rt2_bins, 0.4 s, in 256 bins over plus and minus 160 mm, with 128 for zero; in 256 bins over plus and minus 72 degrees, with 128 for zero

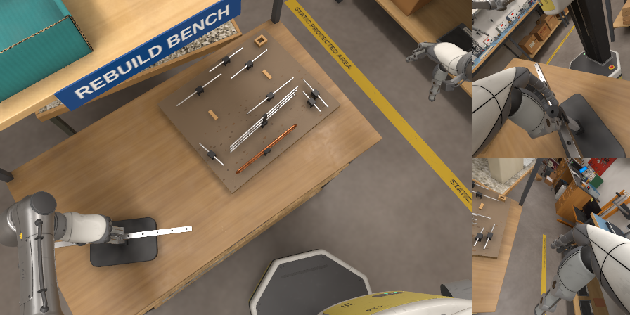R 632 -296 276, 0 0 -100, 100 0 0, 104, tips 9 -10 133, 25 112 135, 7 113 135, -11 113 131. L 422 606 160, -1 0 -100, 15 99 0, 20, tips 16 -32 134, 25 -69 136, 6 -68 135, -11 -47 60. Base. Camera 272 295 1098, 29 -7 -95, -23 -97 0

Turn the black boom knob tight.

0 128 128 128 128 128 128 0 128 128 128 128 128 128 128 128 128 128 128 128 128 127 128 128 127 141 198 128 137 129 129 122 129 128 125 129 128 128 128 128 128 128
